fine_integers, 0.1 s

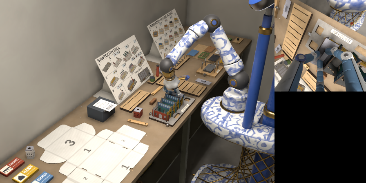R 382 112 80, 0 -46 -89, 0 89 -46, 21, tips 0 -9 147, 22 11 146, -19 10 146. Base. Camera -367 1712 1180, 45 -72 -53, -85 -53 -1
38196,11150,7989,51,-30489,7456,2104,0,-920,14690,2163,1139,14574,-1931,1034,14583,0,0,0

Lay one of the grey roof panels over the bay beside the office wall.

38253,11084,8061,50,-30490,7433,2163,0,-1020,14690,2267,1238,14575,-2038,1034,14584,-4,-7,-1
